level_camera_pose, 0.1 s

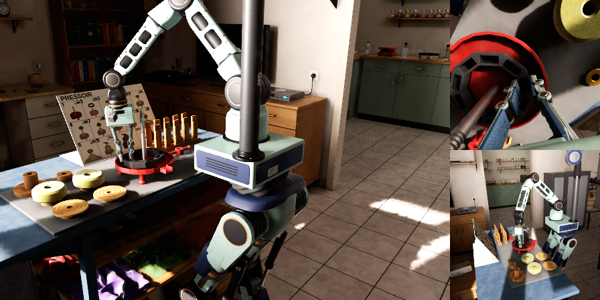R -356 476 1296, 6 100 2, -97 6 -24, 20. Base. Camera 1363, 0 33 94, 100 -1 0
R411619574506600502403506476020 B500500500

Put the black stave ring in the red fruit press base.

R411619574505600501403505476006
